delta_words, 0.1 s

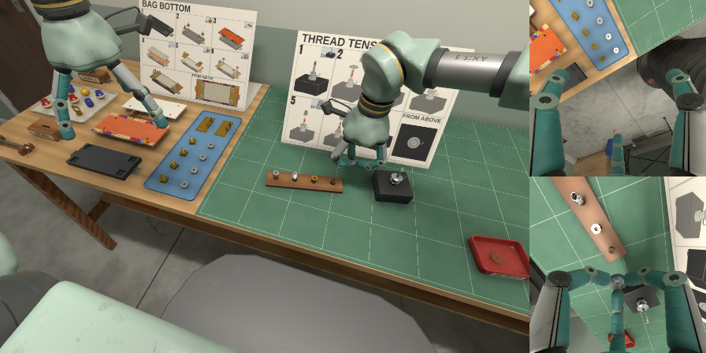R 205 436 404, 0 100 0, 92 0 40, 21, tips 0 -19 132, 16 9 133, -16 9 132. L -249 261 361, 0 100 0, 95 0 -32, 142, tips 0 82 147, 71 -41 147, -71 -41 147. Base. Camera 1331, 0 77 64, 100 0 0

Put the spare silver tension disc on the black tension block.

R right 58 up 26 near 7 tipaway 0 close 15t500502498i496497497m503498498 L right 0 B500500500
